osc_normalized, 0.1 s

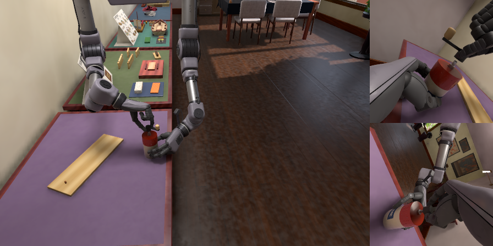R 375 -40 150, 40 25 -88, -18 97 19, 6, tips 14 32 124, 22 61 125, 5 45 63, -12 43 56, -28 40 51. L 375 -33 41, -18 -91 -38, -98 19 0, 54, tips 15 -14 124, 24 -83 125, 5 -83 126, -12 -43 56, -28 -40 51. Base. Camera 1152 -79 706, -79 20 -58, 24 97 -1

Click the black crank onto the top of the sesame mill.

[0.000, 0.000, -0.013, 0.000, 0.000, 0.000, 1.00, 0.000, 0.000, 0.000, 0.000, 0.000, 0.000, 0.000, 0.000, 0.000, 0.000, 0.000, 0.000, 0.000, 0.000, 0.000, 0.000, 0.000, 0.000, 0.000, 0.000, 0.000, 0.17, 0.000, 0.000, 0.000, 0.000, 0.000, 0.000, 0.000, 0.000, 0.000, 0.000, 0.000, 0.000, 0.000, 0.000, 0.000, 0.000, 0.000, 0.000]
